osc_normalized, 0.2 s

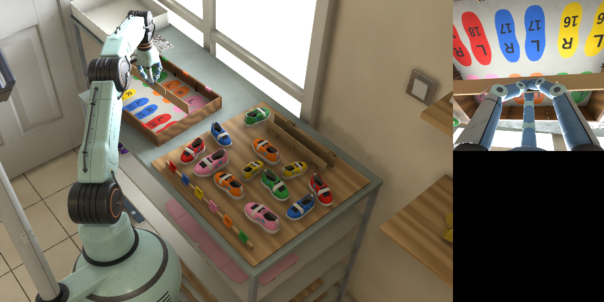R 423 -484 912, -6 -3 -100, 86 -51 -3, 0, tips 0 -5 146, 6 3 146, -8 6 146. Base. Camera -960 319 2144, 53 -45 -71, -64 -77 1

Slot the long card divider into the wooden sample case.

[-0.003, 0.000, -0.020, -0.003, -0.013, 0.000, 0.79, 0.000, 0.000, 0.000, 0.000, 0.000, 0.000, 0.000, 0.000, 0.000, 0.000, 0.000, 0.000]
